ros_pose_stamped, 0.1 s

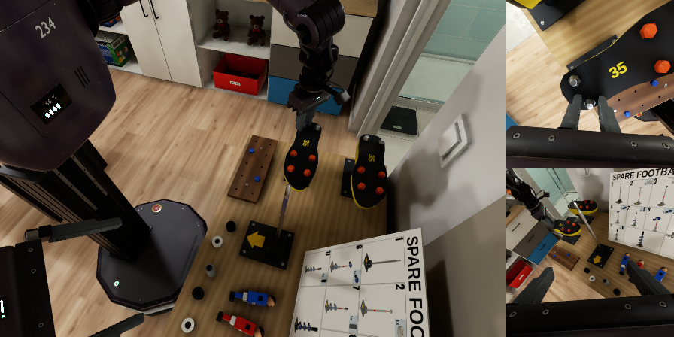R 370 -241 334, 53 64 -56, 56 -76 -33, 110. L 558 276 149, 0 0 -100, -63 -78 0, 24. Base. Camera 551 -282 669, -15 57 -81, 97 25 0
right_pose: {position: {x: 0.3700, y: -0.2406, z: 0.3343}, orientation: {x: -0.859, y: -0.206, z: -0.377, w: 0.280}}
right_gripper: {position: 0.1100}
left_pose: {position: {x: 0.5580, y: 0.2759, z: 0.1491}, orientation: {x: -0.942, y: 0.335, z: -0.002, w: 0.001}}
left_gripper: {position: 0.0242}
base: {forward: 0.0000, left: 0.0000, turn_left: 0.000}

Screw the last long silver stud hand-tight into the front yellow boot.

right_pose: {position: {x: 0.3697, y: -0.2405, z: 0.3344}, orientation: {x: -0.859, y: -0.206, z: -0.377, w: 0.279}}
left_pose: {position: {x: 0.5584, y: 0.2760, z: 0.1490}, orientation: {x: -0.995, y: 0.098, z: -0.001, w: 0.001}}
base: {forward: 0.0000, left: -0.0001, turn_left: 0.000}
